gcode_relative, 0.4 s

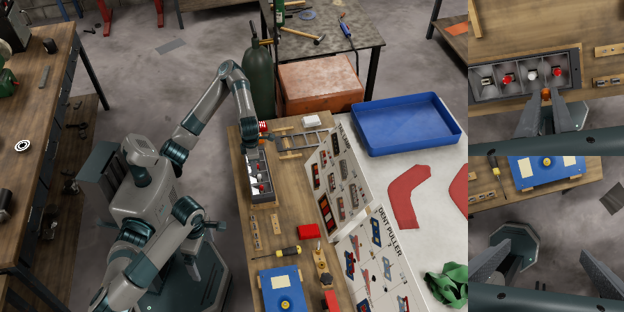R 416 -299 346, 0 0 -100, 0 -100 0, 128. L 438 238 144, 1 -1 -100, 38 -93 2, 18. Base. Camera 805 -856 1541, -25 62 -75, 96 26 -11

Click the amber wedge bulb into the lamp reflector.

T1 G91 G1 X-0.1 Y0.4 Z0.1
T2 G91 G1 X-25.8 Y105.6 Z-13.1 A0.0 B0.0 C0.0 S0.3
